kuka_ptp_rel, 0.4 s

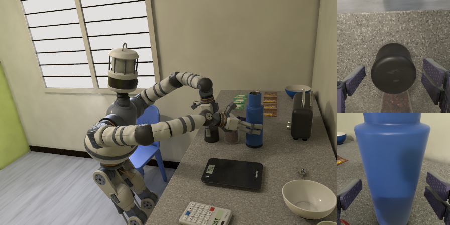R joints 124 19 79 66 69 22 37, 707 3 108, 80 51 -31, 53 -84 0, 104. L joints 142 3 67 56 -56 -89 45, 510 28 53, 8 0 -100, 3 100 0, 95. Torso joints 391. Camera 786 -1147 655, -36 85 -38, 93 35 -10

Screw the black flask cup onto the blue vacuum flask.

R: PTP_REL {A1 -0.64, A2 -2.26, A3 -0.23, A4 -3.89, A5 3.40, A6 -0.93, A7 -3.61}
L: PTP_REL {A1 -1.06, A2 -0.52, A3 -0.43, A4 -1.19, A5 0.40, A6 -0.30, A7 -0.76}
